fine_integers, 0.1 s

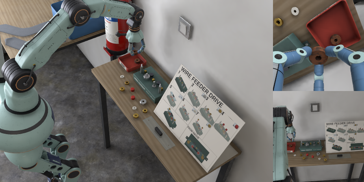R 599 94 133, 0 -1 -100, 86 52 -1, 27, tips 0 -22 146, 19 10 146, -18 11 147. Base. Camera -75 -1178 1361, 32 60 -73, 88 -47 1
59851,9447,13270,15382,27304,-165,2724,0,-2188,14640,1908,1021,14619,-1806,1135,14660,0,0,0

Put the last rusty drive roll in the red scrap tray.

59906,11469,9069,14904,27569,-26,1239,0,-918,14068,300,153,13823,-58,33,13762,-2,-2,0
